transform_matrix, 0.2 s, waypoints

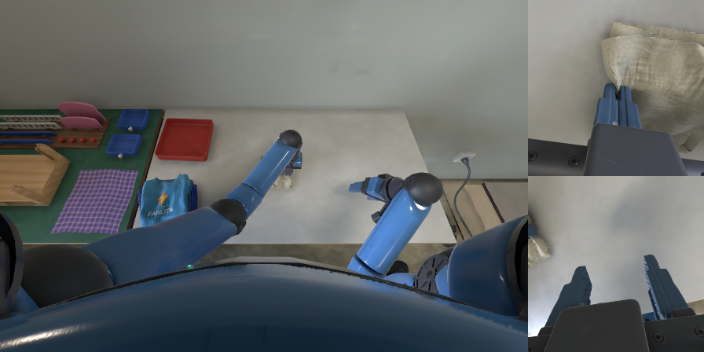R 383 -320 159, 37 17 -91, -26 -92 -28, 60. L 534 -98 23, 6 -7 -100, 6 100 -6, 4. Base. Camera 94 0 813, 47 0 -88, 1 -100 0
right matrix: 0.891 -0.264 0.369 0.383 -0.344 -0.924 0.168 -0.320 0.296 -0.277 -0.914 0.159; gripper: 0.060
left matrix: -0.997 0.060 0.055 0.534 0.056 0.996 -0.068 -0.098 -0.059 -0.065 -0.996 0.023; gripper: 0.004
base: 0.000 0.000 0.000

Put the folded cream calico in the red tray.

right matrix: 0.891 -0.264 0.368 0.383 -0.344 -0.924 0.168 -0.320 0.296 -0.277 -0.914 0.159
left matrix: -0.997 0.055 0.050 0.534 0.053 0.997 -0.050 -0.094 -0.053 -0.047 -0.997 0.041
